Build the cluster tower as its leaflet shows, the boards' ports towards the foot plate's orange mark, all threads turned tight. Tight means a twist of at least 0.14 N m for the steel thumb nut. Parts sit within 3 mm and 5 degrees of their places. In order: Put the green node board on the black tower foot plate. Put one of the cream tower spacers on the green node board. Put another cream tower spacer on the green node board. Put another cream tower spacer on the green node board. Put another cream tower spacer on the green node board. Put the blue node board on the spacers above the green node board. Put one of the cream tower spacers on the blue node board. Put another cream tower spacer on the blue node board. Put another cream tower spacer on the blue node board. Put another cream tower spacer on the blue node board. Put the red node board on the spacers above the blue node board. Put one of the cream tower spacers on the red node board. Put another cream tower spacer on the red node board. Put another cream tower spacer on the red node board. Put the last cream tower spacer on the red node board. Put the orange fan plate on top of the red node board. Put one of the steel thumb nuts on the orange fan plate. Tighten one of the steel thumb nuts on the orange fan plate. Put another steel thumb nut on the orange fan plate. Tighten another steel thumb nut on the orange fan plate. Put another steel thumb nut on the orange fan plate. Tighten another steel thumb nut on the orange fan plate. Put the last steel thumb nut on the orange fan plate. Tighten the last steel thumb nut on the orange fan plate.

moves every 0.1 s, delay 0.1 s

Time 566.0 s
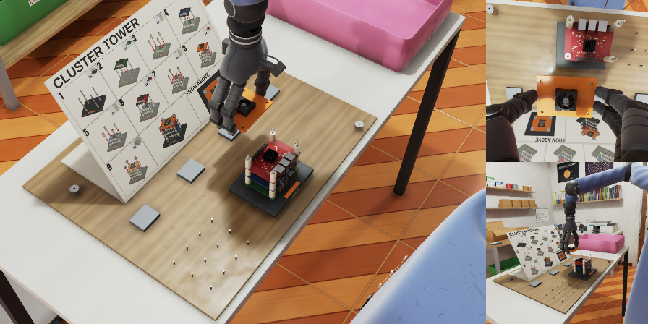C552 R506730470498600499441499419100t500436676i515559678m485559678e607610499

R521497459
R518502466
R513504475
R507505485
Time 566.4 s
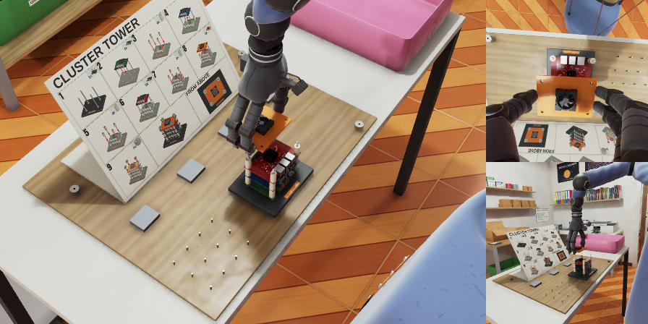C552 R514729454498600499441499419100t500436676i515559678m485559678e608609499

R502503492
hold
R500499498
hold
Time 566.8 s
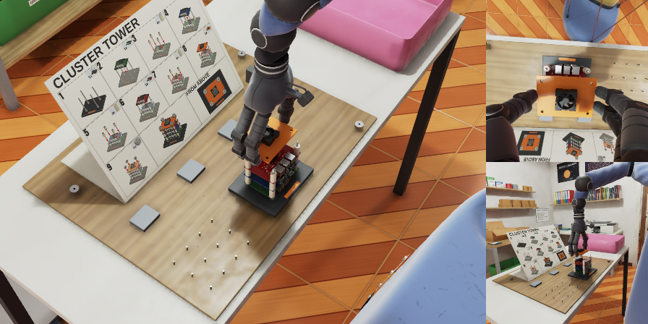C552 R515731452499600499441498419100t500436676i515559678m485559678e608609499

hold
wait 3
R501500497
R503501496
R506503494
